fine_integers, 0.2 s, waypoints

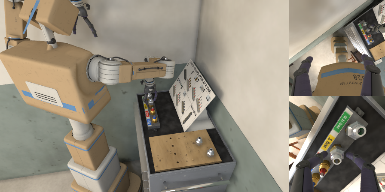R 378 -295 64, 0 0 -100, 91 -42 0, 48, tips 0 -33 146, 0 32 146. L 296 60 535, 0 0 -100, 0 -100 0, 126, tips 0 75 146, 0 -74 147. Base. Camera -552 -729 941, 69 36 -63, 42 -91 -6
37831,-29546,6392,-26481,-16890,30,4822,0,-3273,14558,0,3209,14601,29568,5999,53468,-31402,2,26,12610,0,7456,14601,0,-7408,14653,0,0,0

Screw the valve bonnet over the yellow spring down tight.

37731,-29509,6410,-20246,-23995,44,4898,0,-3273,14557,0,3247,14607,29583,5994,53450,-31413,1,11,12610,0,7458,14600,0,-7409,14653,6,-5,12
